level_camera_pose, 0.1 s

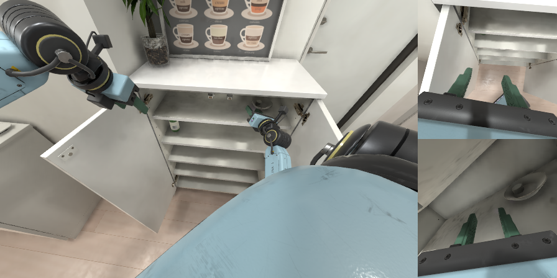R 203 382 541, -19 10 98, 91 39 14, 43. L -218 229 341, 5 87 50, 96 9 -25, 59. Camera 1368, 0 73 68, 100 0 0
R551595385481510598591539514043 L445557335505587550596509475059

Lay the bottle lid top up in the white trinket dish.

R545596377476512596594529520043
